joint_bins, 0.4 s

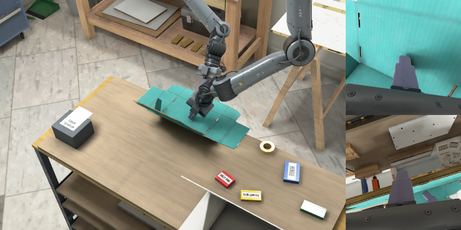R joints -16 12 -84 64 61 -15 48, 134 -40 7, 71 12 -69, -3 99 14, 0. L joints 12 22 -58 79 -40 -33 96, 297 16 41, 1 -42 -91, -2 91 -42, 0. Torso joints 756. Base. Camera 1332 778 1380, -53 -45 -72, -59 80 -6

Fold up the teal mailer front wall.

129 128 129 128 126 127 128 0 129 123 126 115 134 134 120 0 127 128 128 128
